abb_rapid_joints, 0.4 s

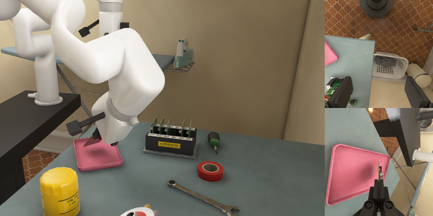R joints -153 -40 134 89 45 109 108, 517 -275 79, -51 50 -70, -50 49 72, 1. L joints 24 5 13 102 -1 74 -142, 462 30 207, 0 0 -100, 0 100 0, 89. Camera 743 -937 405, -10 93 -35, 99 12 3
T_ROB_R: MoveAbsJ [-153.3,-39.9,134.0,88.6,44.6,108.6,107.5], vmax, fine, tool0;
T_ROB_R: g_MoveTo 0.6;
T_ROB_L: MoveAbsJ [24.4,4.5,12.9,101.9,-1.1,73.7,-142.5], vmax, fine, tool0;
T_ROB_L: g_MoveTo 89.0;

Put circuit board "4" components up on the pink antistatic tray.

T_ROB_R: MoveAbsJ [-153.3,-40.6,134.1,88.5,44.8,108.2,107.1], vmax, fine, tool0;
T_ROB_R: g_MoveTo 0.0;
